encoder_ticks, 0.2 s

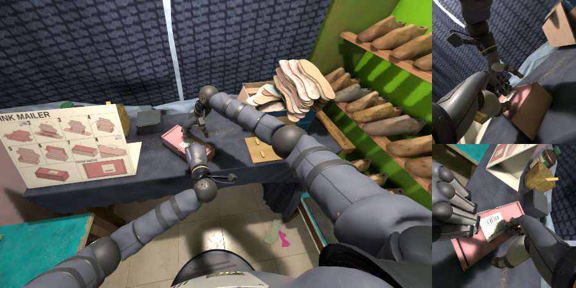R joints 66 9 -64 56 70 -70 -36, 636 -17 833, 0 -22 -98, 29 93 -21, 72, tips 15 3 125, 21 90 125, 4 91 125, -12 91 122, -27 91 109. L joints 25 11 -67 99 -51 -76 69, 546 -7 839, 68 16 -71, -73 6 -69, 5, tips 15 -33 124, 16 -61 126, 7 -44 74, -10 -40 66, -21 -39 59. Torso joints 669. Base. Head -10 50. Camera 124 -13 1377, 63 -11 -76, -17 -98 0
2795,2156,1317,2681,2841,1247,1637,72,15,3,125,21,90,125,4,91,125,-12,91,122,-27,91,109,2337,2168,1286,3175,1471,1180,2835,5,15,-33,124,16,-61,126,7,-44,74,-10,-40,66,-21,-39,59,669,0,0,2048,1933,2616

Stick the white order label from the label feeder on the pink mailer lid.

2795,2150,1313,2668,2837,1248,1635,75,15,3,125,20,94,125,4,90,125,-12,91,122,-28,93,108,2343,2185,1300,3194,1539,1223,2814,4,15,-33,124,15,-61,126,7,-44,74,-10,-40,66,-21,-39,59,669,0,0,2048,1933,2616
